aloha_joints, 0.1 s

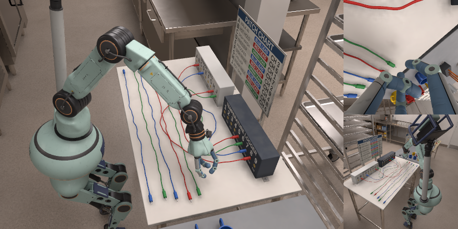R joints 36 24 98 -16 30 48, 430 -398 80, 15 -40 -90, 30 -85 43, 29, tips 0 28 103, 17 9 147, -17 10 147. Torso joints 222. Base. Camera 131 -1050 1037, 18 71 -68, 97 -24 0
[0.636, 0.425, 1.706, -0.285, 0.520, 0.842, 0.20, 0.000, 0.028, 0.103, 0.017, 0.009, 0.147, -0.017, 0.010, 0.147, 0.222, 0.000, 0.000, 0.000]

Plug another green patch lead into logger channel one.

[0.640, 0.428, 1.715, -0.377, 0.570, 1.068, 0.20, 0.000, 0.028, 0.102, 0.017, 0.009, 0.146, -0.017, 0.009, 0.147, 0.222, 0.000, 0.000, 0.000]
